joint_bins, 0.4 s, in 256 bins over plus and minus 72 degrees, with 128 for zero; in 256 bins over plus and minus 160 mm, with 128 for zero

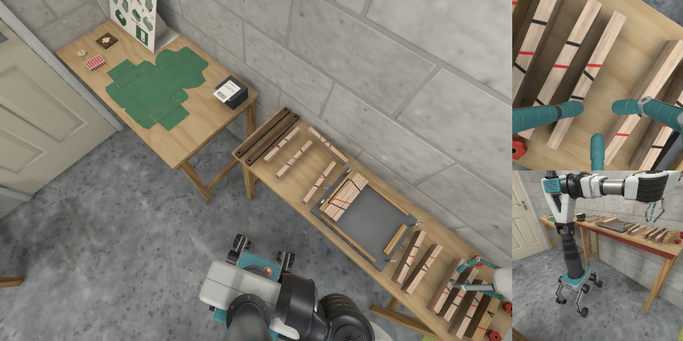R joints 111 112 -91 96 -92 103 99, 285 -628 930, 1 5 -100, 42 91 5, 35, tips 0 -24 200, 21 12 200, -21 12 199. Torso joints 285. Base. Head 20 69. Camera 105 7 1785, 34 13 -93, 34 -94 -1

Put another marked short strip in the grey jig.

118 131 125 121 127 114 118 51 128 128 128 128 128 128 128 128 128 127 128 128 128 128 128
